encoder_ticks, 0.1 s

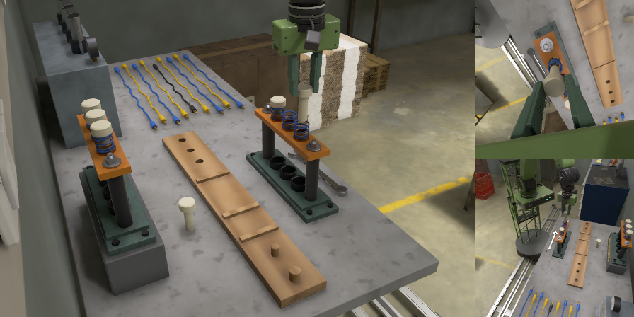R joints 5 23 125 0 33 61, 652 -55 243, 0 0 -100, 91 41 0, 31. Torso joints 688. Base. Camera 636 750 600, 16 -83 -53, -99 -16 -4
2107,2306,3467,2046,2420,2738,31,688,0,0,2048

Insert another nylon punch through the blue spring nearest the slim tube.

2107,2313,3469,2046,2412,2738,23,688,0,0,2048
